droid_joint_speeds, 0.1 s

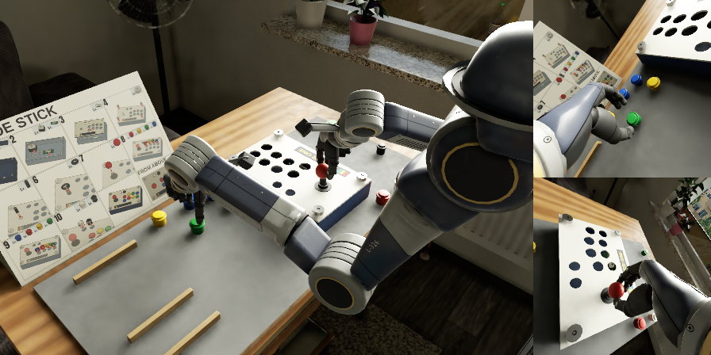R joints -7 21 -43 97 -23 -109 78, 401 -50 112, 0 0 -100, 78 -62 0, 21, tips 14 30 124, 24 70 125, 6 62 123, -10 42 56, -22 42 51. L joints 9 26 2 76 22 -74 -40, 544 215 76, 1 0 -100, -88 47 -1, 45, tips 15 -17 124, 24 -77 125, 7 -77 125, -10 -40 66, -22 -39 59. Torso joints 684. Base. Camera -35 630 715, 53 -58 -62, -73 -68 2

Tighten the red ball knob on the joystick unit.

[0.00, 0.00, 0.00, 0.00, 0.00, 0.00, 0.00, 0.93, -0.052, -0.101, 0.033, 0.015, 0.087, 0.025, 0.000, 0.000, 0.000, 0.000, 0.000, 0.000, 0.000, 0.000, 0.000, 0.00, 0.00, 0.00, 0.00, 0.00, 0.00, 0.00, 0.53, 0.000, 0.000, 0.000, 0.000, 0.000, 0.000, 0.000, 0.000, 0.000, 0.000, 0.000, 0.000, 0.000, 0.000, 0.000, 0.000, 0.000, 0.000, 0.00]
